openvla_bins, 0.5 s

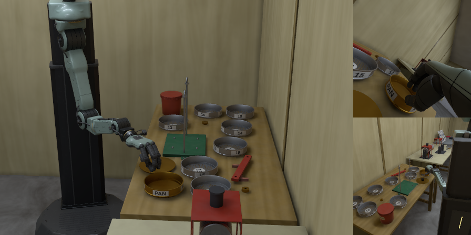R -99 210 2052, 34 93 -15, 48 -31 -82, 20, tips 19 36 149, 31 76 150, 8 76 150, -13 48 80. Base. Camera 985, 0 -94 -35

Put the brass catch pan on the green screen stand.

126 153 138 128 128 128 45 128 128 128 128 128 128 128 128 128 128 128 128 128 128 128
